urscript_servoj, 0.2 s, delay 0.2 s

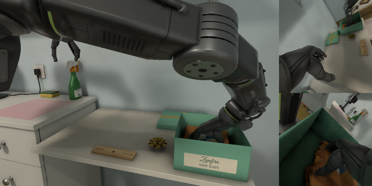R joints 67 59 -99 49 139 -74 -119, 469 -443 23, 1 1 -100, -3 100 1, 72, tips 12 -2 105, 17 82 106, 3 82 105, -11 80 102, -23 80 90. L joints 110 52 -92 140 77 -67 57, 382 73 312, 0 0 -100, -80 61 0, 59, tips 12 -3 105, 18 -75 106, 3 -75 105, -11 -76 103, -23 -77 91. Torso joints 734. Base. Camera -58 -512 326, 84 50 -22, 50 -86 -2
servoj([1.1696, 1.0270, -1.7333, 0.8467, 2.4239, -1.2977, -2.0839]) # right
rq_move(29) # right
set_thumb([0.012, -0.002, 0.105]) # right
set_index([0.017, 0.082, 0.106]) # right
set_middle([0.003, 0.082, 0.105]) # right
set_ring([-0.011, 0.080, 0.102]) # right
set_little([-0.023, 0.080, 0.090]) # right
servoj([1.9119, 0.8989, -1.6114, 2.4424, 1.3438, -1.1659, 1.0008]) # left
rq_move(68) # left
set_thumb([0.012, -0.003, 0.105]) # left
set_index([0.018, -0.075, 0.106]) # left
set_middle([0.003, -0.075, 0.105]) # left
set_ring([-0.011, -0.076, 0.103]) # left
set_little([-0.023, -0.077, 0.091]) # left
set_torso([0.734])
set_base([0.000, 0.000, 0.0000])

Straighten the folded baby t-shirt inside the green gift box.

servoj([1.2102, 1.0334, -1.8154, 0.8618, 2.4615, -1.2887, -2.1004]) # right
rq_move(102) # right
set_thumb([0.013, 0.013, 0.105]) # right
set_index([0.018, 0.074, 0.107]) # right
set_middle([0.004, 0.075, 0.105]) # right
set_ring([-0.010, 0.074, 0.102]) # right
set_little([-0.024, 0.076, 0.091]) # right
servoj([1.9161, 0.8971, -1.6080, 2.4388, 1.3518, -1.1681, 0.9983]) # left
rq_move(67) # left
set_ring([-0.011, -0.075, 0.103]) # left
set_little([-0.023, -0.078, 0.091]) # left
set_torso([0.732])
set_base([0.000, 0.000, 0.0001])
